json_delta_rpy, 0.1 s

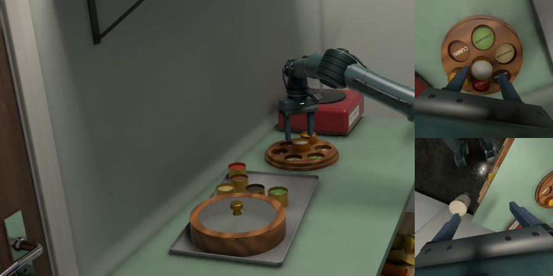R 415 31 290, 0 0 -100, 0 100 0, 110. L 518 444 77, 0 0 -100, -14 99 0, 67. Base. Camera -1095 1052 705, 92 -18 -34, -22 -97 -8

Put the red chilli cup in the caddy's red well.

{"left": {"position": {"x": -4.8, "y": 13.9, "z": 1.3}, "grip": 0.63}}
